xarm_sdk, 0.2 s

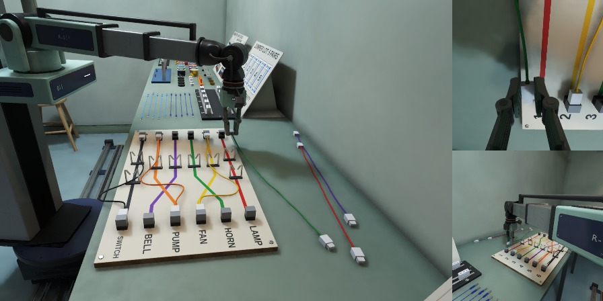R 756 -186 62, 1 0 -100, -97 -24 -1, 16. Camera 760 -1053 415, -2 90 -44, 100 4 4
arm.set_servo_cartesian([756.1, -185.6, 62.1, -179.6, 0.0, -76.3])
arm.set_gripper_position(140)

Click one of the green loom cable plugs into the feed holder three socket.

arm.set_servo_cartesian([691.2, -196.0, 64.1, -180.0, 0.3, -77.8])
arm.set_gripper_position(0)
